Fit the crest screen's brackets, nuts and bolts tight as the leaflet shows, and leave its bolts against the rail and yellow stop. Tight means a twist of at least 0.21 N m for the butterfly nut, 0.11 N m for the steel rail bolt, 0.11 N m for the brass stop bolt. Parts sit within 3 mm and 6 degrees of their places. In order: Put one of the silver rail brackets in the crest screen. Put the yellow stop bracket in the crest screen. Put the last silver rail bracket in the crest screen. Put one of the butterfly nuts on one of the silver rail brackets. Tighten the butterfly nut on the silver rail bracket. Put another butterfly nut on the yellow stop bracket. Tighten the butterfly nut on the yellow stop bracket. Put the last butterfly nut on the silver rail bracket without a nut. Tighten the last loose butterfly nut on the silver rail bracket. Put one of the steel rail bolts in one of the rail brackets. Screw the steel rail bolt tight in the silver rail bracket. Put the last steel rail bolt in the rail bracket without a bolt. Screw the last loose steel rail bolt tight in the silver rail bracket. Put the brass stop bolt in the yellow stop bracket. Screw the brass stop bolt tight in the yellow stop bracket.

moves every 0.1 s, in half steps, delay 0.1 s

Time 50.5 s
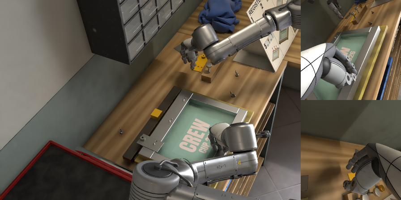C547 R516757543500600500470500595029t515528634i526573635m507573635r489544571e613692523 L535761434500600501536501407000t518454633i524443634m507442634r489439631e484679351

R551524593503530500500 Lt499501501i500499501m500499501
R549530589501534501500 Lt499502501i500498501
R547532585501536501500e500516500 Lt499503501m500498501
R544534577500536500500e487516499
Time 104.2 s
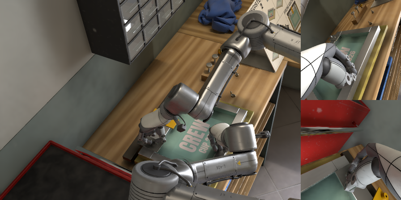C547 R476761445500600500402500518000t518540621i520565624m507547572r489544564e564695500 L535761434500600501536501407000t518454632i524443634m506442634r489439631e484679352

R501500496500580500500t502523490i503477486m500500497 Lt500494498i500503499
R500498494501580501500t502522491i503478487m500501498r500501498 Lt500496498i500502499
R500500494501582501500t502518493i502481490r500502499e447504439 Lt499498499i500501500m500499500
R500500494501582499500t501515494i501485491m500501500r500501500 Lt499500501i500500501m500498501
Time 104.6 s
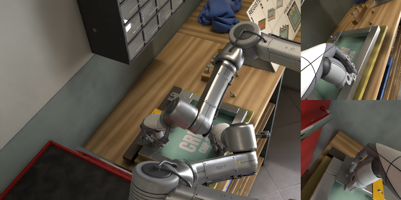C547 R476761445499600499427500569000t518539622i520564624m507547569r489545561e555697490 L535761434500600501536501407000t518454632i524443634m506443634r489439631e484679352

R500500494501582499500t501512496i501488494m500500502r500500502e448514429 Lt500498500m500499501
R501500493503582500500t501509498i501493496m500500503r500499503e449492428 Lt500494498i500502499
R498500493501564501500t501507498i500495497m500499504r500499503e460472443 Lt500496499i500501500
R498500493501532501500t501507498i499495497m500499504r500499503 Lt499499500i500499500m500499500
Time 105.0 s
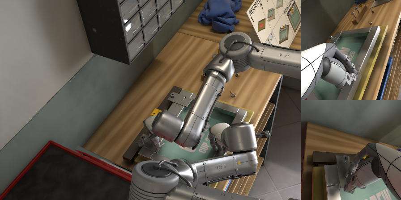C547 R476761445500600500470500595002t517537622i521564625m507548570r489546563e548697481 L535761434500600501536501407000t518454633i524444634m506442634r489439631e484679352

Lt499500500
Rm500500502r500499502 Lt499502501i500498501m500498501
Rt501508498i499493497
Rt501506498i499495497m500500501r500500502 Lt499500500i500499500
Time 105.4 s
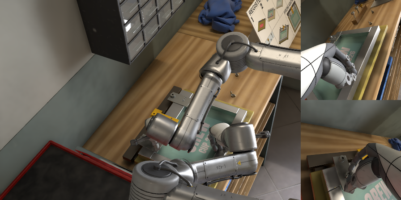C547 R476761444500600500481500598002t517538623i521564625m507547575r489544566e546694478 L535761434500600501536501407000t518454632i524444634m506442634r489439631e484679352

R497500495500504500500t499498499i498502498m500500503r500500503 Lt499500500m500499500
R497502495500500500500t498490500i497509499m500500505r500499504 Lt499501501i500499501
R497500495500498500500t498487500i497512500r500499504 Lt499499500
R499498499500494500500t498487500i497512500 Lt500495498i500503499m500501500
R501498501500492500500t499493500i497509500 Lt500495498
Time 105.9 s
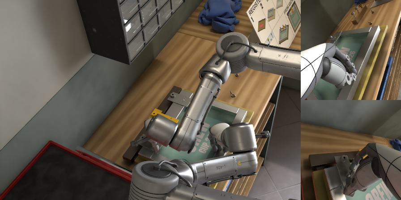C547 R476761444500600500478500597017t516528622i519574624m507547580r489543571e546694478 L535761434500600501536501407000t518454633i524443634m506441634r489439631e484679352

R503496503500492500500t500498500i499502500 Lt500497499i500501500m500501500
R503490500500492500500t500501500i499499500 Lt500498499
R506476505 Lt500496499i499502500
R515460513500500500500i500498500e509464516 Lt500496499
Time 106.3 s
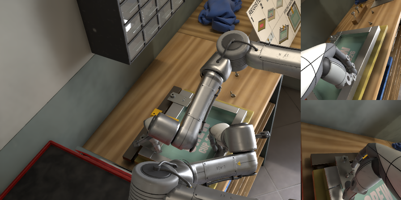C547 R476760444500600500472500596023t515524622i517578624m507547580r489543572e547693480 L535761434500600501536501407000t518454632i524444634m506443634r489439631e484679352

R534450528500508500500i500499500e519440527 Lt500496499
R553450542500516500500e527424535 Lt500497499i500501500
R571456556500520500500e539424543 Lt499498500i500501500m500499501
R580462563500522497500e548426545 Lt499499500i500499500
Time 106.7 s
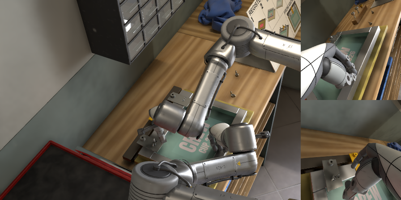C547 R484750451498600500479499598021t515524622i517577624m507547580r489543572e554678488 L535761434500600501536501407000t518454632i524444634m506443634r489439631e484679352

R585472568500524497500e555440549 Lt499500500
R587480567500524497500e561464555 Lt499501501i500499501m500498501
R587488567500522497500e565482556 Lt499502501i500499501
R589496569500520497500e568488553 Lt499499500i500501500m500499500
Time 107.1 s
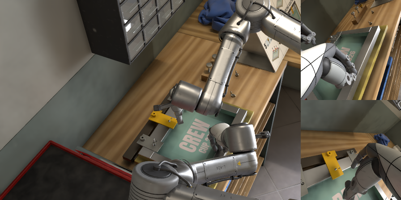C547 R500744463498600501494499600021t515524622i517577624m507547580r489543572e563669497 L535761434500600501536501407000t518454632i524443634m506442634r489439631e484679352

R589504569500520497500 Lt499500500i500499500
R590510567500522497500 Lt499502501m500499501
R589518566500522497500 Li500498501
R587526567500522497500 Lt499500500i500500501
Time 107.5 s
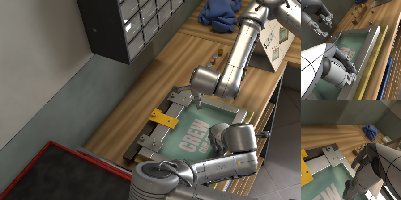C547 R521745480498600500511500599021t515524622i517577624m507547580r489543572e584668511 L535761434500600501536501407000t518454632i524443634m506442634r489439631e484679352

R584532565500522497500 Lt499499500i500501500
R583540561500524497500e567512530 Lt499500500i500499500
R580548558501524499500 Lt499501501
R575556557501524499500 Lt499502501i500498501m501498501
